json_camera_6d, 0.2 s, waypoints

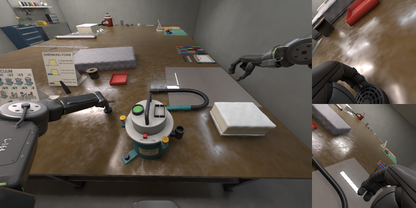R 344 -125 449, -5 54 84, -20 -83 52, 32, tips 12 17 105, 20 62 105, 5 61 105, -8 34 55, -18 33 50. L -356 38 771, 0 73 68, 42 62 -66, 50, tips 13 -6 105, 20 -69 106, 4 -69 105, -8 -34 53, -17 -33 48. Base. Head 0 43. Camera 569, 0 -73 -68
{"right": {"position": [0.344, -0.125, 0.449], "rotation": [-0.977, 0.145, -0.153, -0.205, -0.832, 0.515], "gripper": 0.032, "thumb": [0.012, 0.017, 0.105], "index": [0.020, 0.062, 0.105], "middle": [0.005, 0.061, 0.105], "ring": [-0.008, 0.034, 0.055], "little": [-0.018, 0.033, 0.050]}, "left": {"position": [-0.356, 0.038, 0.771], "rotation": [0.907, -0.285, 0.310, 0.421, 0.621, -0.661], "gripper": 0.050, "thumb": [0.013, -0.006, 0.105], "index": [0.020, -0.069, 0.106], "middle": [0.004, -0.069, 0.105], "ring": [-0.008, -0.034, 0.053], "little": [-0.017, -0.033, 0.048]}, "base": [0.000, 0.000, 0.000], "head": [-0.001, 0.750]}

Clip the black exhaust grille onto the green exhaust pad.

{"right": {"position": [0.344, -0.125, 0.449], "rotation": [-0.977, 0.145, -0.153, -0.205, -0.832, 0.516], "gripper": 0.032, "thumb": [0.012, 0.017, 0.105], "index": [0.020, 0.062, 0.105], "middle": [0.005, 0.061, 0.105], "ring": [-0.008, 0.034, 0.055], "little": [-0.017, 0.033, 0.050]}, "left": {"position": [-0.355, 0.026, 0.757], "rotation": [0.909, -0.282, 0.307, 0.417, 0.622, -0.662], "gripper": 0.034, "thumb": [0.016, -0.049, 0.093], "index": [0.018, -0.046, 0.101], "middle": [0.004, -0.047, 0.099], "ring": [-0.008, -0.034, 0.051], "little": [-0.017, -0.033, 0.046]}, "base": [0.000, 0.000, 0.000], "head": [0.001, 0.750]}
